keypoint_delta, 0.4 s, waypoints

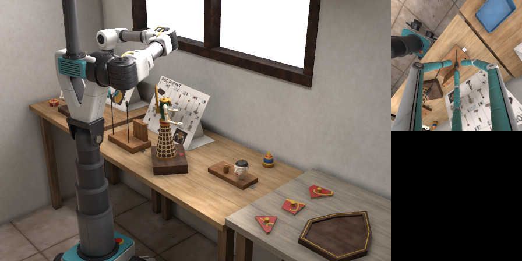R -431 843 2292, 0 100 0, 55 0 83, 26, tips 0 -21 199, 16 9 199, -16 10 199. Base. Camera 1104, 0 42 91, 100 0 0

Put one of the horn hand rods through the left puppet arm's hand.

R500508500497500495503500505t500498501i503502501m497502501 B500500500
